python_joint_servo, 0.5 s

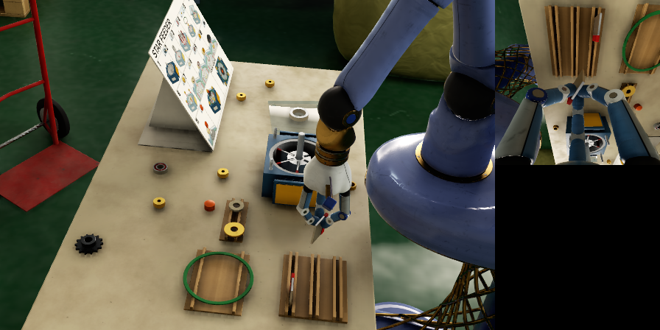R joints -61 17 -13 130 7 32 59, 288 263 141, 2 2 -100, 96 -29 2, 1, tips 0 -11 145, 6 4 143, -6 4 143. Torso joints 590. Base. Camera 167 1191 980, 22 -76 -61, -95 -31 4
arm.servo_j([-1.071, 0.299, -0.234, 2.265, 0.121, 0.561, 1.037])
arm.gripper.move(0.001)
arm.move_thumb(0.000, -0.011, 0.145)
arm.move_index(0.006, 0.004, 0.143)
arm.move_middle(-0.006, 0.004, 0.143)
torso.move(0.590)
base.move(0.000, 0.000, 0.000)

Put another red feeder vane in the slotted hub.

arm.servo_j([-0.989, 0.014, -0.518, 2.444, -0.025, 0.622, 1.654])
arm.gripper.move(0.000)
arm.move_thumb(0.000, 0.001, 0.139)
arm.move_index(-0.006, -0.004, 0.135)
arm.move_middle(0.005, -0.003, 0.135)
